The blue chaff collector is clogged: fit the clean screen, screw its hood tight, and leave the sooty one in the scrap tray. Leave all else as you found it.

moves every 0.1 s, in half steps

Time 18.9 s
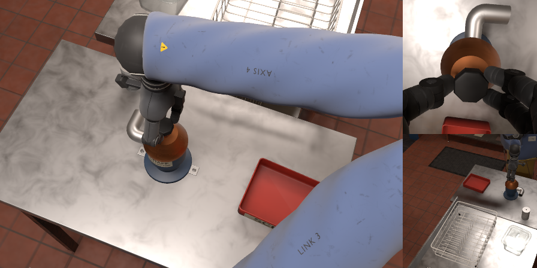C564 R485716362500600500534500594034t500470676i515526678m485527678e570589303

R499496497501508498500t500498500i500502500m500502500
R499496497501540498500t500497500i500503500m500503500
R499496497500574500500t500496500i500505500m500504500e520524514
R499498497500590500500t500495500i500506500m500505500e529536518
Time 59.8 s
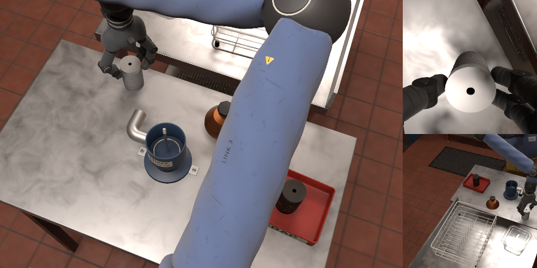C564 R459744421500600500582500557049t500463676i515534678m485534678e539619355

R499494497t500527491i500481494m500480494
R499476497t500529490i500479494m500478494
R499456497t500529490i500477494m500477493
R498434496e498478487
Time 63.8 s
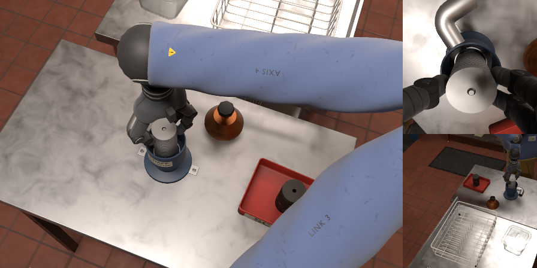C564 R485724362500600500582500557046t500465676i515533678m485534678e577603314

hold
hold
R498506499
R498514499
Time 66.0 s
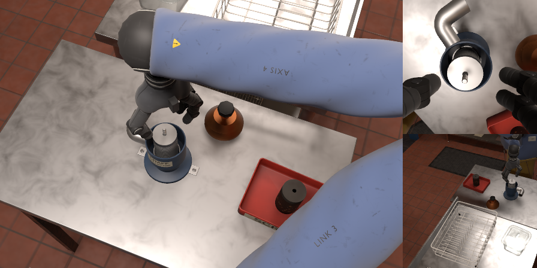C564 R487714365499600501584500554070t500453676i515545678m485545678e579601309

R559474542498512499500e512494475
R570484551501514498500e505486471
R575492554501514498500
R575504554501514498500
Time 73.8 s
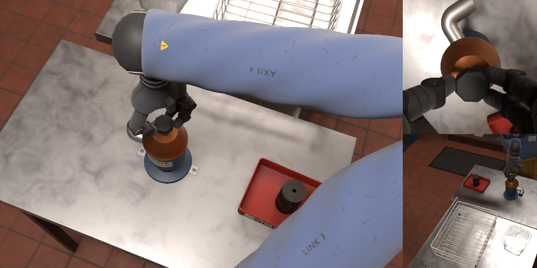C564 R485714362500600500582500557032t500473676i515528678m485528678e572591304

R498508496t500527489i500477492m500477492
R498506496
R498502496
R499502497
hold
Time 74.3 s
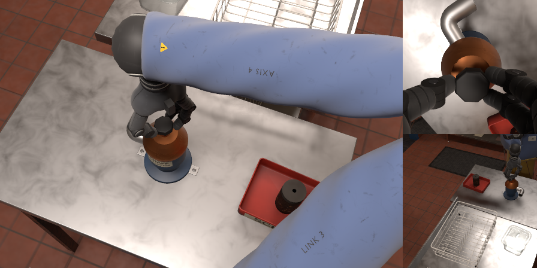C564 R485715362500600501582499557032t500473676i515527678m485527677e572591305

hold
R501500498
R501498498500506500500e515520511
R501498498500540500500e531546527
R501498498500576500500
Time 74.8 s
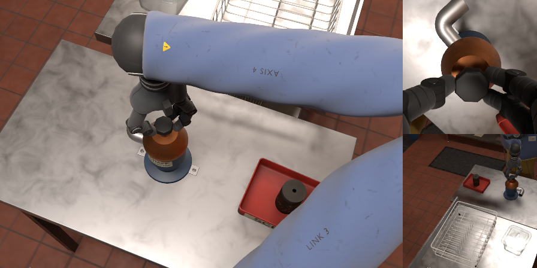C564 R485715362500600500592500538032t500473676i515527677m485527677e575596307

R501498498500590500500e516524512
R499500497500594500500
R502500497500594500500
R500498496500592500500
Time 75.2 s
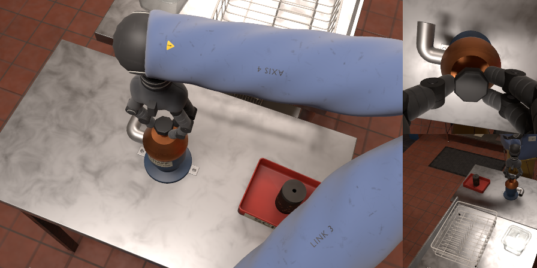C564 R485715362500600500597500477032t500472676i515526677m485527677e577599309

R500500496500592500500
R500500496500592500500
R501498494501590498500e500500500
R499498493499590497500
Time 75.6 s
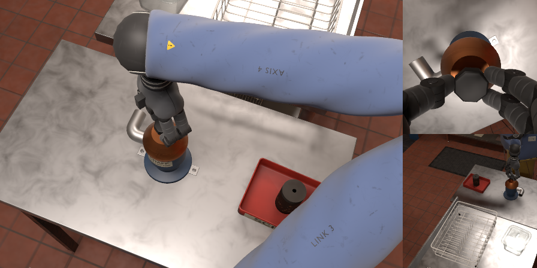C564 R485715363500600501552500414032t500472676i515526677m485526677e577599309

R498500495500592500500
R498500495500594500500
R499498493500594500500
R497500494500594500500e509516508
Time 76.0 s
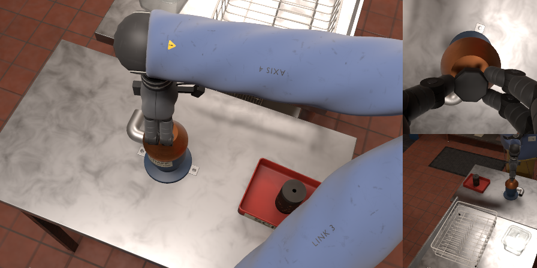C564 R485715363500600501492501400032t500472676i515526677m485526677e577599309

R497500494500594500500
R497500494498592499500
R497500494498592499500e507514508
R497500494500592500500
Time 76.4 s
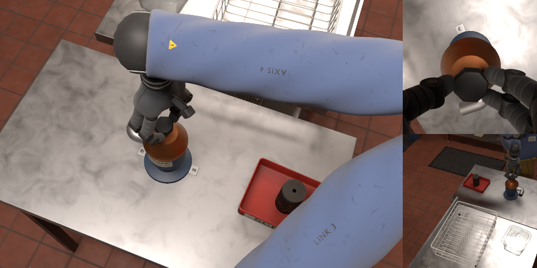C564 R485715363500600500422500437032t500472676i515526677m485526677e578601310

R497500494500594500500
R496500495500594500500
R496500495500592500500e510516510
R496500495500592500500
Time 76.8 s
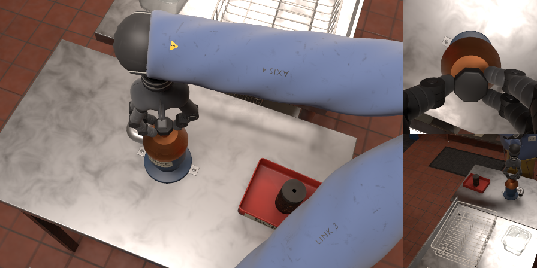C564 R485715362500600501400500495032t500472676i515526677m485526677e579603311

R496500495500592500500
R495500497500594500500e508516507
R495500497500594500500
R495500497500592500500
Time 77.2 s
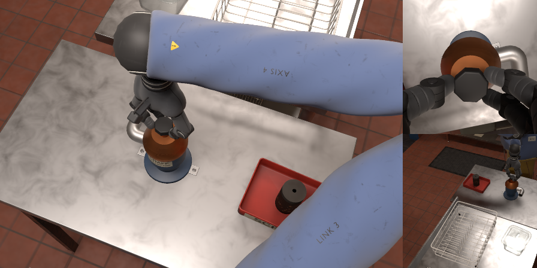C564 R485715362500600500428500569032t500472676i515526677m485526677e579604312

R495500497500592500500
R497500498500594500500e512518507
R497500498500578500500
R497500498500542500500
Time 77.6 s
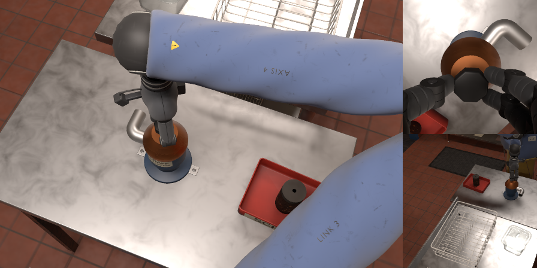C564 R485715362500600500477500597032t500472676i515526677m485526677e580605313

hold
hold
R497498498t500525491i500483494m500482494e502500497
Rt500510497i500493498m500492498e499492493
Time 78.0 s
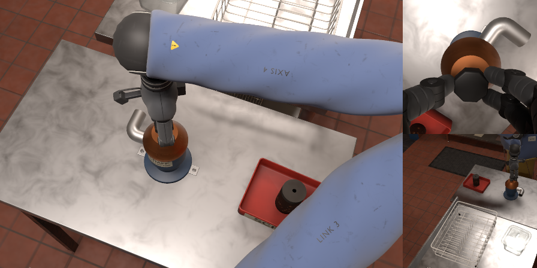C564 R485715362500600500482500598032t500472676i515526677m485526677e580605313

Rt500499500i500501500m500501500
R497498498500492500500t500498500i500502500m500502500e499494493
R497498498500458500500t500498500i500503500m500503500e494484485
R498498496500424500500t500497500i500504500m500504500
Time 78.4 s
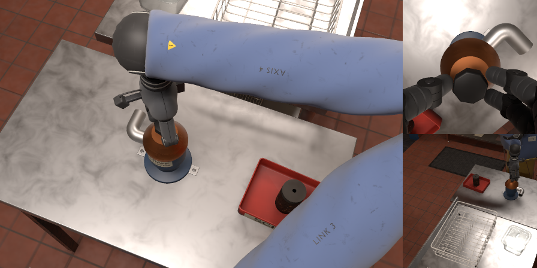C564 R485715362500600500461500592039t500468677i515529678m485529678e578601311

R499498497500410500500t500496500i500505500m500505500
R499498497502408501500
R499498497500408500500
R499496497500410500500i500502501e503500499
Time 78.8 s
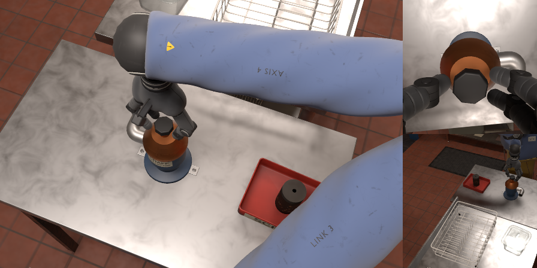C564 R485715362500600500410500544046t500464677i515533678m485533678e576599309

R497496498500408500500
R499498497500408500500
R499496497500410500500e508510502
R499496497500410500500e514518508
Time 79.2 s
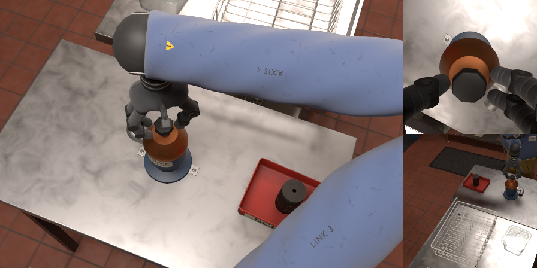C564 R485715362500600500403500475047t500464677i515534678m485534678e576599309

R498498499500412500500
R497498498500412500500
R498496496500410500500
R498496496500408500500e504502498
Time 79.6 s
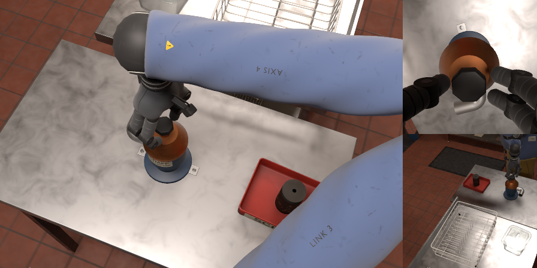C564 R485715362500600500435500424047t500464677i515534678m485534678e576598309

R499498497500408500500
R499498497500408500500
R499498497500408500500
R498498496500408500500
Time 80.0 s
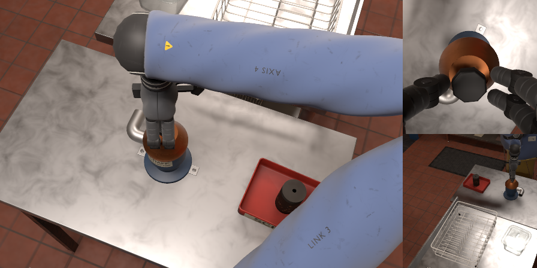C564 R485715362500600500510500400047t500464677i515534678m485534678e575596308

R498496496500408500500e504502498
R499496497500408500500
R499498497500410500500
R499498497500410500500
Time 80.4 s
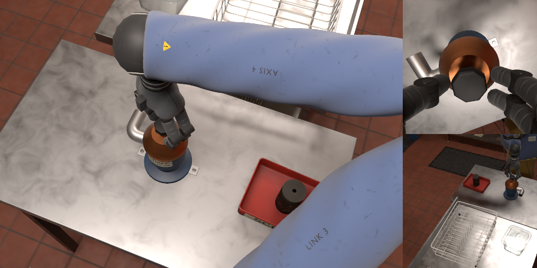C564 R485715362501600500572500431047t500464677i515534678m485534678e574595307

R498496496500408500500
R497496498499408502500
R498498499499408502500e505502498
R499498497502408501500
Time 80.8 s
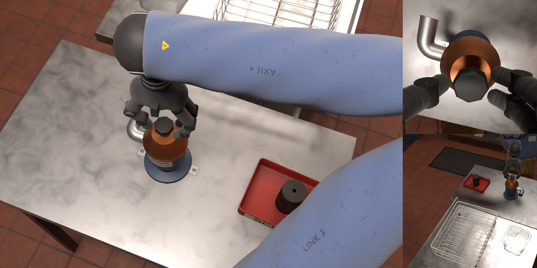C564 R485715362500600500600500496047t500464677i515534678m485534678e573593305

R499498497502408501500
R499496497500410500500
R498496496500410500500e498498499
R498498496500408500500
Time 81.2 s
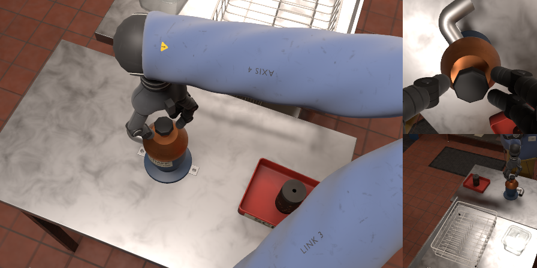C564 R485715362500600500578500562047t500464677i515534678m485534678e572591304

R499498497500416500500
R499496497500452500500
hold
hold
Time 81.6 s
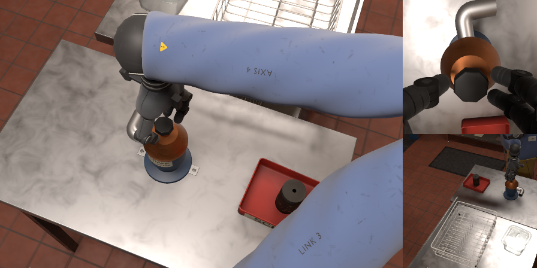C564 R485715362500600500556500583047t500464677i515534678m485534678e571590303

Rt500501500i500498500
Rt500505500i500494500m500496501
hold
Rt500505500i500494500m500496501
Rt500505500i500494500m500494500
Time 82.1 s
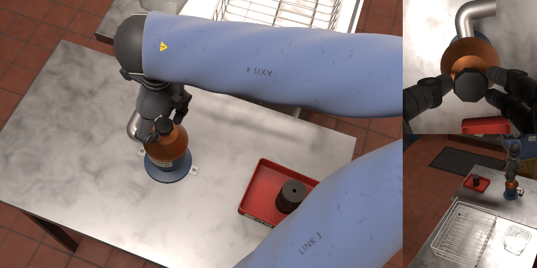C564 R485715362500600500556500583038t500469677i515529679m485530679e571590303

R499498497500502500500t500501500i500498500m500494500
Ri500499499m500494499
Rt500512496i500490497m500492497
Rt500523491i500482494m500485494
Rt500525491i500481494m500483494
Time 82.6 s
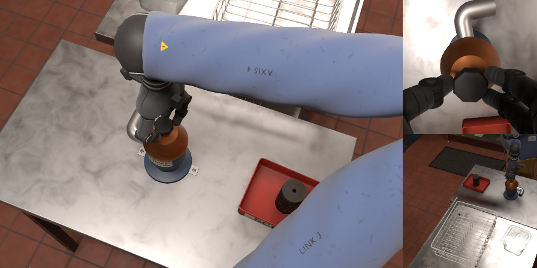C564 R485715362500600500557500582033t500471676i515527678m485526678e571590303

R498496496500508500500t500522493i500483495m500485496e511514509
R499496497500540500500t500522492m500485495e521528516
R498496499500574500500t500525490i500479493m500481493
R499496497500590500500t500527489i500478492m500480493
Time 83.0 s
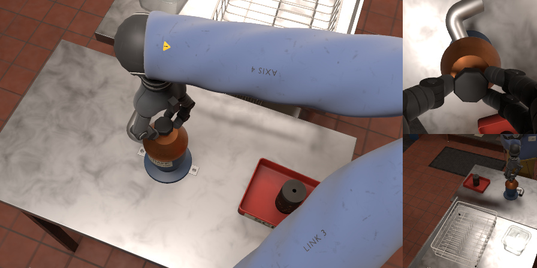C564 R485715362500600500579500561033t500471676i515526678m485526678e573593305

R499496497501592498500t500529488i500477492m500479492e509516508
R499496497501594498500
R499496497500594500500
R499496497500592500500
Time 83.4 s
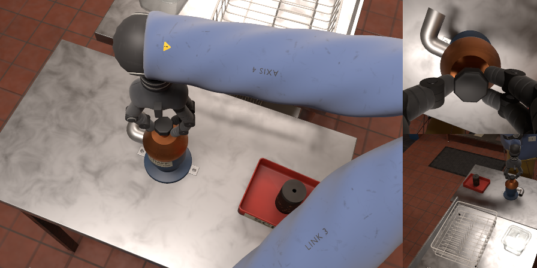C564 R485715362500600500600500494032t500471676i515526678m485526678e574595307

R500496496500590500500
R500496496501592498500e511516509
R500496496501592498500
R498496495500592500500
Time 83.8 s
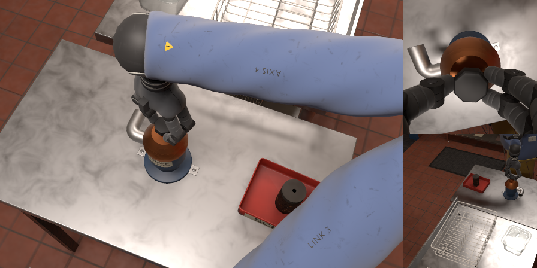C564 R485715363500600500578500437032t500471676i515526678m485526678e576597308

R498496495500592500500
R498496495500590500500
R498496495498592499500e508514509
R498496495498592499500
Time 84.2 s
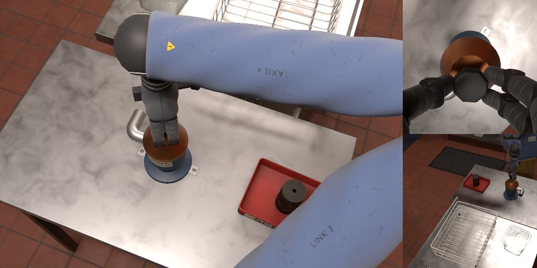C564 R485716363500600500508500400032t500471676i515526678m485526678e576598309

R498496495500592500500
R497496494500592500500
R497496494500590500500e508514509
R497496494500592500500
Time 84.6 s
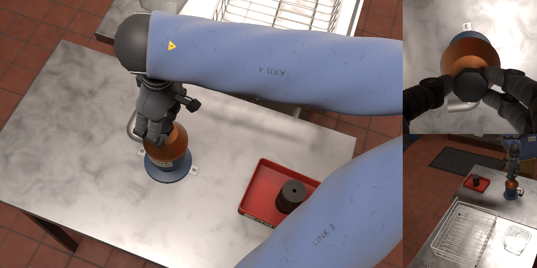C564 R485716363500600501441500419032t500471676i515526678m485526678e577600310

R497496494500592500500
R497496494500592500500e508514507
R496496495500592500500
R496496495500590500500
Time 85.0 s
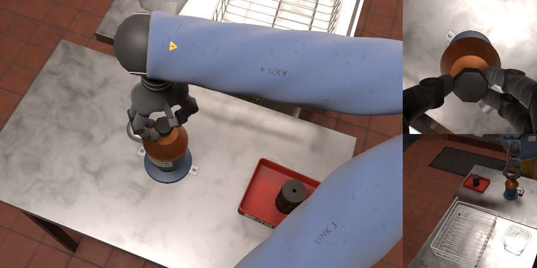C564 R485716362500600501402500478032t500471676i515526678m485526678e578601311

R496496495500592500500e508516507
R496496495500592500500
R496496495500590500500
R496496495500590500500
